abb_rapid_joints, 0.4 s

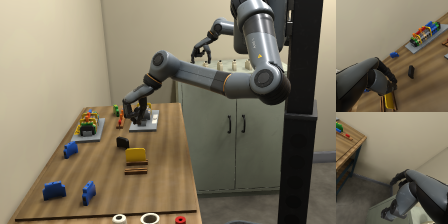R joints -28 48 21 124 51 -63 5, 418 -481 172, 0 -1 -100, 100 0 0, 47, tips 16 3 123, 27 89 125, 6 44 75, -13 40 67. L joints -26 44 -7 133 6 -73 56, 409 373 132, 0 2 -100, -89 -46 -1, 0, tips 17 -39 124, 24 -52 125, 6 -44 75, -13 -40 66. Torso joints 805. Base. Camera -106 1371 546, 35 -88 -33, -93 -35 -5
T_ROB_R: MoveAbsJ [-28.4,47.9,21.1,124.1,50.6,-62.9,5.0], vmax, fine, tool0;
T_ROB_R: g_MoveTo 46.9;
T_ROB_R: Set_thumb [16.4,3.0,123.4];
T_ROB_R: Set_index [27.4,89.1,125.1];
T_ROB_R: Set_middle [5.6,43.6,75.2];
T_ROB_R: Set_ring [-13.1,39.9,66.9];
T_ROB_L: MoveAbsJ [-26.3,43.8,-6.7,133.5,5.5,-73.1,56.0], vmax, fine, tool0;
T_ROB_L: g_MoveTo 0.0;
T_ROB_L: Set_thumb [16.6,-39.2,123.8];
T_ROB_L: Set_index [23.9,-51.8,124.8];
T_ROB_L: Set_middle [5.6,-43.8,74.9];
T_ROB_L: Set_ring [-13.1,-40.2,66.5];
Set_torso [805.4];
Set_base [0.0,0.0,0.0];

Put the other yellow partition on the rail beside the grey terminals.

T_ROB_R: MoveAbsJ [-28.5,47.9,21.1,124.1,50.6,-62.9,5.0], vmax, fine, tool0;
T_ROB_R: g_MoveTo 46.7;
T_ROB_R: Set_thumb [16.3,3.3,123.5];
T_ROB_R: Set_index [27.5,88.9,125.1];
T_ROB_R: Set_middle [5.6,43.6,75.3];
T_ROB_R: Set_ring [-13.3,39.9,67.1];
T_ROB_L: MoveAbsJ [-31.3,44.7,0.3,133.2,10.8,-68.5,52.3], vmax, fine, tool0;
T_ROB_L: g_MoveTo 46.1;
T_ROB_L: Set_thumb [16.6,2.1,124.1];
T_ROB_L: Set_index [28.0,-94.4,125.2];
T_ROB_L: Set_middle [5.6,-43.8,75.1];
T_ROB_L: Set_ring [-13.5,-40.2,66.6];
Set_base [-0.1,0.0,0.0];
